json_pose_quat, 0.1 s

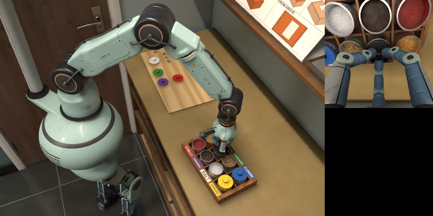R 208 -505 89, -1 1 -100, 88 48 -1, 12, tips 0 -13 145, 12 7 146, -12 7 145. Base. Camera -447 -759 1090, 51 42 -75, 60 -80 -4
{"arm": {"position": [0.208, -0.505, 0.089], "rotation": [0.008, -0.511, -0.859, -0.001], "gripper": 0.012, "thumb": [0.000, -0.013, 0.145], "index": [0.012, 0.007, 0.146], "middle": [-0.012, 0.007, 0.145]}, "base": [0.000, 0.000, 0.000]}

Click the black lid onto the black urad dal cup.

{"arm": {"position": [0.207, -0.505, 0.082], "rotation": [0.012, -0.511, -0.859, -0.001], "gripper": 0.000, "thumb": [0.000, 0.003, 0.136], "index": [-0.010, -0.006, 0.130], "middle": [0.010, -0.006, 0.130]}}
